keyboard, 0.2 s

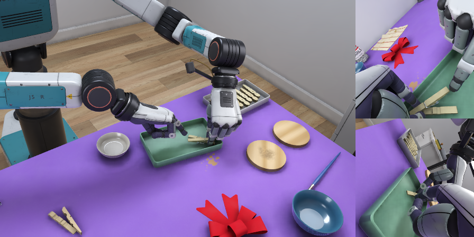R 17 570 551, 33 90 -28, 86 -16 48, 0, tips 33 78 94, 29 110 116, 5 29 74, -8 26 69, -19 28 64. L 135 577 594, -10 99 -2, -14 0 99, 0, tips 15 -40 121, 17 -59 122, 7 -32 70, -8 -28 64, -17 -31 57. Camera 1357, 6 66 75, 100 -9 0

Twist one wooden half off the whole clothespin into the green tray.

L> thumb 0 -1 0
